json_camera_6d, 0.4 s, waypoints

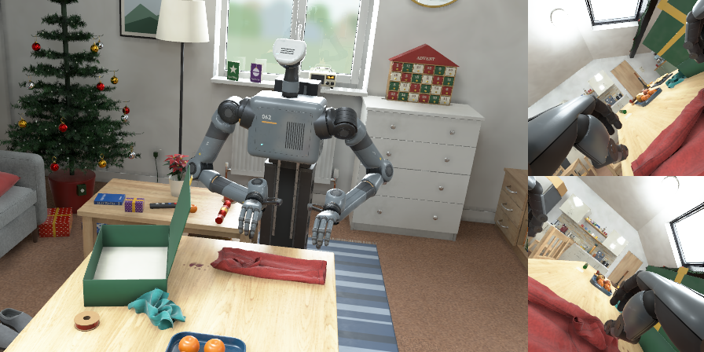R -46 197 1849, -16 93 -32, -9 -34 -94, 26, tips 17 26 124, 25 68 125, 6 68 125, -14 68 121. L 183 225 1804, -22 92 -33, 20 38 91, 28, tips 17 -24 124, 26 -69 125, 6 -69 125, -15 -69 121. Base. Camera 917, 7 -94 -34
{"right": {"position": [-0.046, 0.197, 1.849], "rotation": [0.984, 0.120, -0.133, -0.085, -0.338, -0.937], "gripper": 0.026, "thumb": [0.017, 0.026, 0.124], "index": [0.025, 0.068, 0.125], "middle": [0.006, 0.068, 0.125], "ring": [-0.014, 0.068, 0.121]}, "left": {"position": [0.183, 0.225, 1.804], "rotation": [-0.955, -0.134, 0.264, 0.198, 0.377, 0.905], "gripper": 0.028, "thumb": [0.017, -0.024, 0.124], "index": [0.026, -0.069, 0.125], "middle": [0.006, -0.069, 0.125], "ring": [-0.015, -0.069, 0.121]}, "base": [0.000, 0.000, 0.000]}

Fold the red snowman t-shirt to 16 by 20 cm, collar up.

{"right": {"position": [-0.051, 0.193, 1.844], "rotation": [0.983, 0.125, -0.131, -0.097, -0.247, -0.964], "gripper": 0.020, "thumb": [0.017, 0.028, 0.124], "index": [0.025, 0.066, 0.125], "middle": [0.006, 0.065, 0.125], "ring": [-0.015, 0.067, 0.121]}, "left": {"position": [0.184, 0.225, 1.802], "rotation": [-0.878, -0.139, 0.458, 0.397, 0.323, 0.859], "gripper": 0.030, "thumb": [0.017, -0.024, 0.124], "index": [0.026, -0.069, 0.125], "middle": [0.006, -0.069, 0.125], "ring": [-0.015, -0.069, 0.121]}, "base": [0.000, 0.000, -0.001]}
